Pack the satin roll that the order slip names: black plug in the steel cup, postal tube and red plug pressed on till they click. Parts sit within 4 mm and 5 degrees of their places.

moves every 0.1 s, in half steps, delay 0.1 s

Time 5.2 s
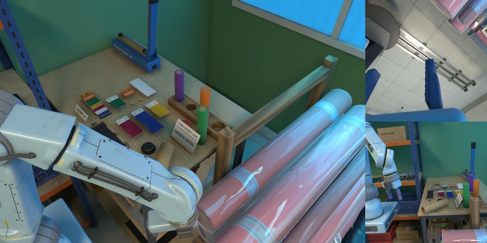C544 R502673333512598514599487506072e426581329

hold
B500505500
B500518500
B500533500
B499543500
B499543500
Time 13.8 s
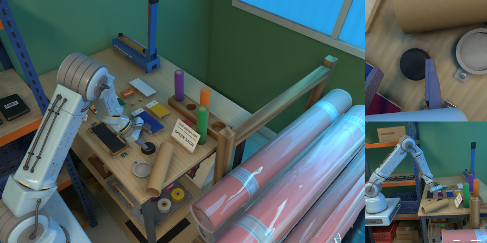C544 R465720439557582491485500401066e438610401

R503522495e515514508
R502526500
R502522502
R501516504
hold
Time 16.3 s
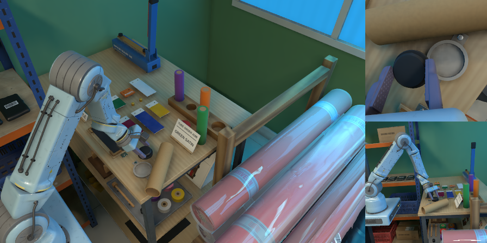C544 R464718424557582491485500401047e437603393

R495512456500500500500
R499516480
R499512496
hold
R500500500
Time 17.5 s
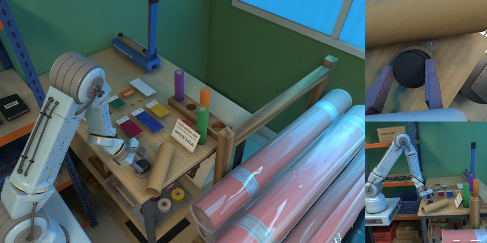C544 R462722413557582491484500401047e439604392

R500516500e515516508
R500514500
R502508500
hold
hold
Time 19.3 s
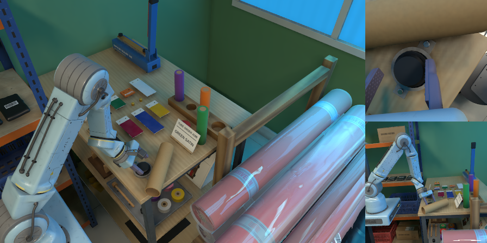C544 R463722412557582491485500401066e441605392

R548436531498490500500
R562438542498488500500
R569438547498488500500
R571436547500490500500
R573438547500490500500
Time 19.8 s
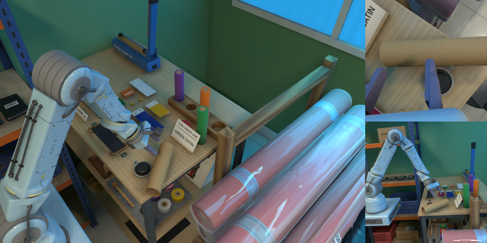C544 R478705421557582496494499400059e435596382

R573442549500490500500
R575442548500492498500e523506490
R575446550500494498500e528512495
R577450550500496498500e529518505
R577452550e530524511
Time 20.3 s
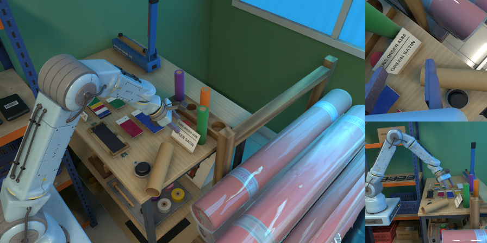C544 R498690434558581500501499400059e439597378

R578454552502500498500e535528516
R575460550
R568470545500498500500
R555482535500498502500
R530502521
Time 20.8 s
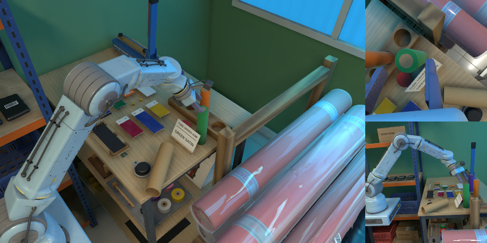C544 R518679447558581501502499400059e449605383

R512512510500500502500
hold
hold
hold
R500500500
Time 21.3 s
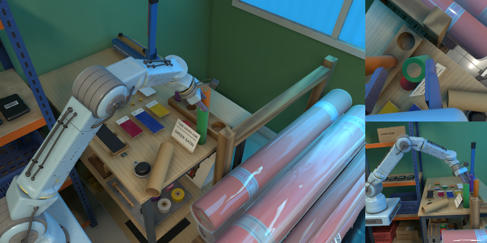C544 R521681449557582501502500400059e452609385

R502506500
R500518500
R500534500
R500548502
R500552502
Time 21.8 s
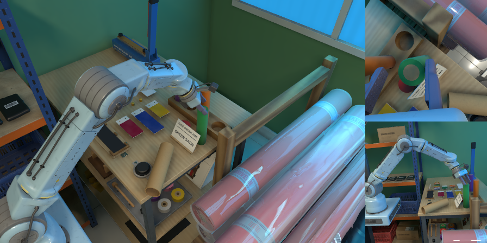C544 R521686449557582501502500400059e453610386

R499540504
R499524504
R501510504
hold
R500500500
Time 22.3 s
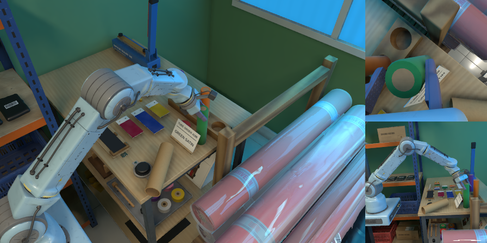C544 R521693450557582501502500400059e455613389

R500500500500500500460
R500500500500500500460
R500500500500500500460
R500500500500500500460
R500500500500500500490
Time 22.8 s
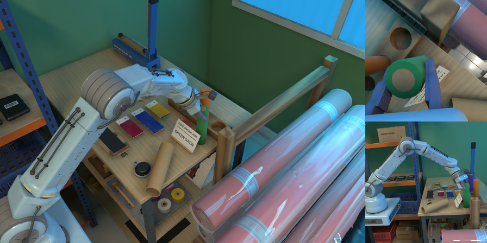C544 R521693450557582501502500400041e455613389

R500500500500500500490
R500500500500500500490
R500500500
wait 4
R500488500
R500470502502498498500
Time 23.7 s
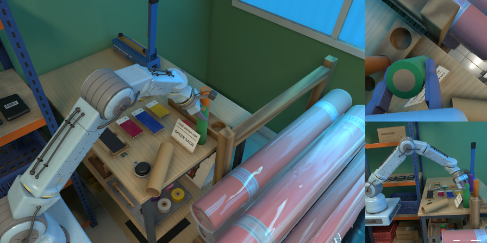C544 R521693450557582501502500400041e455613389

R501442508506498497500
R498418514509496494500
R488402510511496492500e472462468
R472400501511498494500
R449408488509500494500
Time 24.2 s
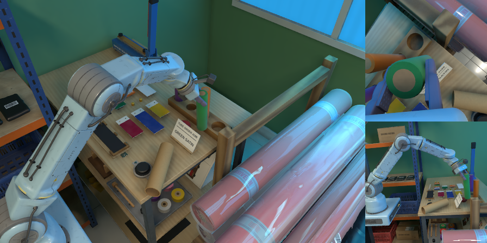C544 R519674452561579508505506400041e450607384

R432422479
R420438469
R412452460498504500500
R407468453496506503500
R404480449494504503500
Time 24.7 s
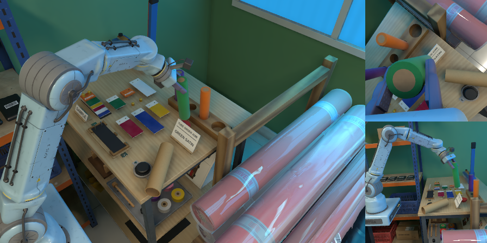C544 R499656445563577509504508400041e433592373

R410498444494504503500
R413516440495504505500
R423538438495502505500
R433556436495502505500
R445570438495500505500
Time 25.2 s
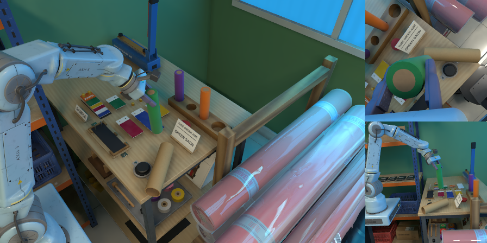C544 R476660429561579504501504400041e414584363

R453576439
R462578443497498505500
R472572454497498505500
R485556472
R494536487
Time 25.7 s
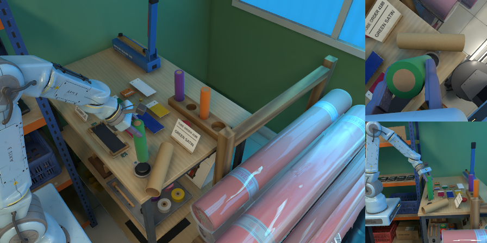C544 R465681414558582502502501400041e411583361

R497518496
R500506498498500500500
R500500500
hold
hold
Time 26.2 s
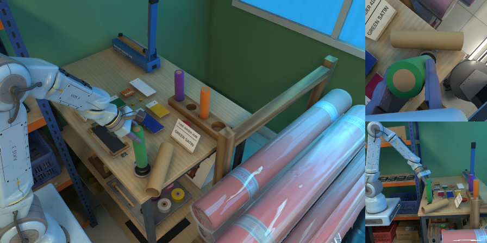C544 R465683414557582501502500400041e412583362

R500506500
R500514500500500502500
R500520500
R502518500
R502514500
R500512500
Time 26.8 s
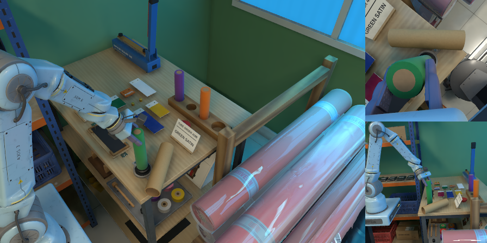C544 R465687414557582501502500400041e415584364

hold
hold
hold
R500500500500500500500
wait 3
R500500500500500500518
hold
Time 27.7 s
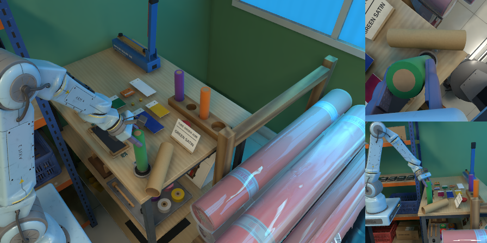C544 R465688414557582501502500400041e416584364

hold
hold
R504500497
R513498494
R527494491
